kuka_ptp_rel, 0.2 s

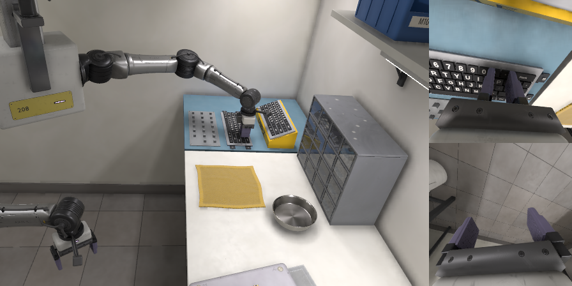R joints 52 17 -59 81 51 -98 51, 561 -84 695, 0 0 -100, 0 -100 0, 94. L joints 66 84 -81 62 95 -75 35, 384 754 777, 0 0 -100, 84 -54 0, 24. Torso joints 197. Camera 1301 -225 1591, -63 55 -55, 61 79 9

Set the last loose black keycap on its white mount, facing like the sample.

R: PTP_REL {A1 0.04, A2 -0.03, A3 0.00, A4 -0.08, A5 0.00, A6 0.02, A7 -0.04}
L: PTP_REL {A1 0.59, A2 0.69, A3 0.17, A4 1.55, A5 -2.16, A6 -1.77, A7 1.38}
L: GRIP(24.1)
